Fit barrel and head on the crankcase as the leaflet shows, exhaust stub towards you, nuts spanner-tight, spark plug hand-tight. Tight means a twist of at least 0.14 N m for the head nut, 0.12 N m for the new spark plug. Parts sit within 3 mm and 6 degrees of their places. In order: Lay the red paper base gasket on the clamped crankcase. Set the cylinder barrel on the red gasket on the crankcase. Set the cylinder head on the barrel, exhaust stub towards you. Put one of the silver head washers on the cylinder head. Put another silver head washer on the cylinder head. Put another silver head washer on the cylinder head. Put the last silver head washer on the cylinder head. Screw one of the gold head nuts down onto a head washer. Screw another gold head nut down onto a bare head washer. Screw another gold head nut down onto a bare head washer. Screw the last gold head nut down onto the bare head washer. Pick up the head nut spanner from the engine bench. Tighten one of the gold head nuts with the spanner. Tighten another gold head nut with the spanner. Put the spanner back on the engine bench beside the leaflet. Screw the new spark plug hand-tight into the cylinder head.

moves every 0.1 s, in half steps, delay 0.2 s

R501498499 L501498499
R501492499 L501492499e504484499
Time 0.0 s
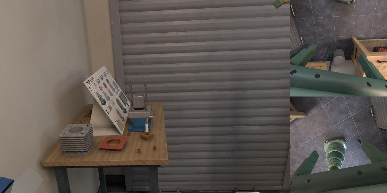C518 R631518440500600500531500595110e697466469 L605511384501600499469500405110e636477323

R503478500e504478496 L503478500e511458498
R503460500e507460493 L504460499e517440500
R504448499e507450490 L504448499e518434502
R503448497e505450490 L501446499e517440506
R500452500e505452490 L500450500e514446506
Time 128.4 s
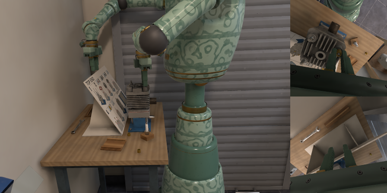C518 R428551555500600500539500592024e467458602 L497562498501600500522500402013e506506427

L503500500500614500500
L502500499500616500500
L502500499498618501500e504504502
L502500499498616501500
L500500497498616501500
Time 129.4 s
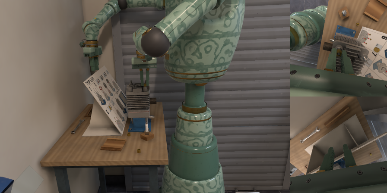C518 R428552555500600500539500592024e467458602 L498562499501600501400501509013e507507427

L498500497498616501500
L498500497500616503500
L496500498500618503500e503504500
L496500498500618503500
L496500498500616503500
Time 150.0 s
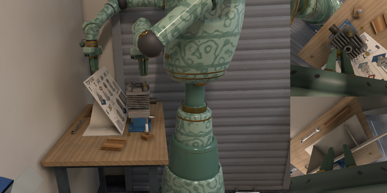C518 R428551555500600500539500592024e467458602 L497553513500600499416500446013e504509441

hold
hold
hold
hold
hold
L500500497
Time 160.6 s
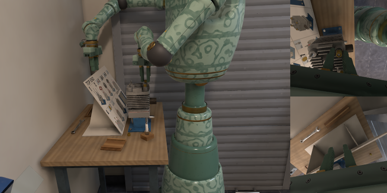C518 R428552555500600500539500592024e467458602 L498562516500600500592500461021e511519446

L503498500500430500500e500500500
L501500502500398500500
L501500502502388499500
L500500500502388499500e499498498
L502500499500390500500
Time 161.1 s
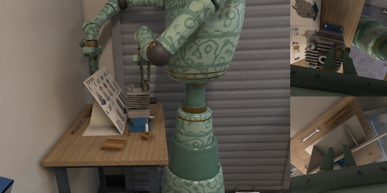C518 R428551555500600500539500592024e467458602 L498562516500600500600500504021e511518447

L502500499500386500500e500500500
L500498500501388502500
L500498500500388500500
L500500500500388500500e497498500
L500500500500388500500
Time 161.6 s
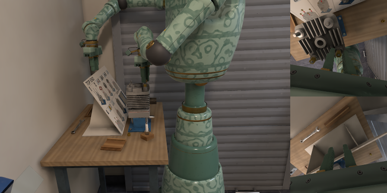C518 R428552555500600500539500592024e467458602 L498562516500600500547500588021e510518446

L503498500500388500500e499500498
L503498500502388499500
L500500500503388500500
L499500498500388500500e499498498
L502500499500388500500
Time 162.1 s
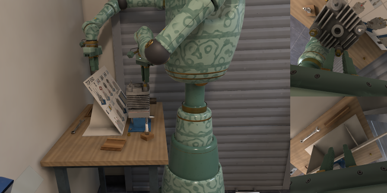C518 R428551555500600500539500592024e467458602 L498562516500600500446500584021e509517446

L503500500500390500500
L501498502500388500500e497498500
L500498500502386499500
L500500500502388499500
L500500500500412500500e500498500
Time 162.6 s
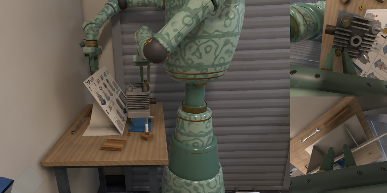C518 R428552555500600500539500592024e467458602 L498562516500600500400500496021e508516446

L500498500500456500500
hold
hold
L502500499500502500489
hold
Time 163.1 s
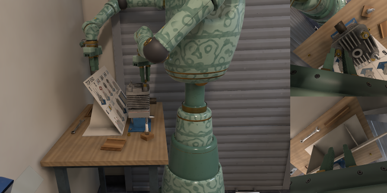C518 R428551555500600500539500592024e467458602 L498562516500600500421500439021e508515446

hold
L500500500
L500500500500508500500
L500500500500546500500
L500500500500588500500
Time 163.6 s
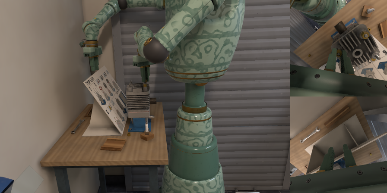C518 R428551555500600500539500592024e467458602 L498562516500600500420500440013e508515446

L500500500498606501500e506506501
L500500500498612501500
L500500500500614500500
L500500500500612500500e503506500
L499500498498612501500
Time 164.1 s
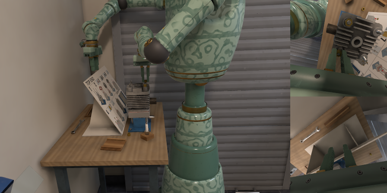C518 R428551555500600500539500592024e467458602 L498562516500600500401500511013e509516446

L499500498498612501500e504504502
L497500500498612501500
L497500500500612503500
L497500500501612502500e506506501
L498500501500612500500
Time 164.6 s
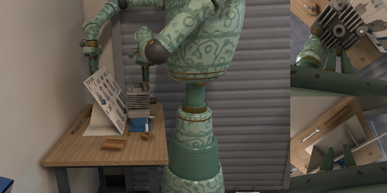C518 R428551555500600500539500592024e467458602 L499562516501600500460501592013e509517446

L498500501498610501500e505506504
L498500501500612503500
L498500501500612500500
L498500501500612500500e504504502
L498500501501612502500
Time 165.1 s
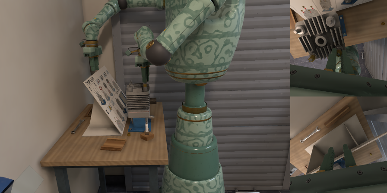C518 R428551555500600500538500592024e467458602 L498562516500600500559500581013e510518446

L498500501501612502500e506506501
L500500503498612501500
L500500503498604501500e504504505
L500500503500568500500
L500500503500526500510
